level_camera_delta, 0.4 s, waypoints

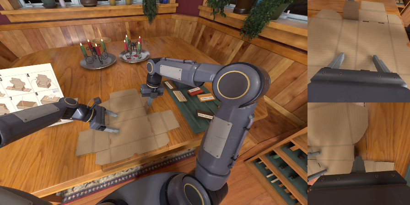R -26 465 440, -17 98 -5, 94 18 29, 0. L -201 506 343, 65 73 20, 29 0 -96, 90. Base. Head -17 46. Camera 1298, 0 72 69, 100 0 0

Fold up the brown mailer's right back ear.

R454518486506500484500 L500511499499500502500 B500500500 E501500
